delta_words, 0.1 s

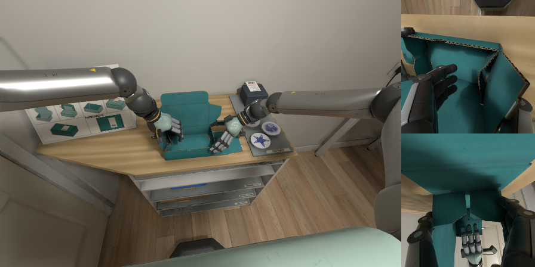R 50 561 448, -79 60 -13, 16 0 -99, 126, tips 0 -73 145, 23 63 146, 0 73 146, -23 73 148. L -119 528 425, 30 94 14, -94 32 -12, 63, tips 0 52 145, 23 -29 146, 0 -29 146, -23 -29 146. Base. Head -8 50. Camera 610, 0 77 64, 100 0 0

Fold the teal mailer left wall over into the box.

R left 14 down 3 near 5 tipleft 1 close 12t500516504i500492502m500490503r500492502 L right 16 up 5 near 1 cw 1 tipright 5 close 13t500487499i500501500m500500500r500500500 B500500500 E500500
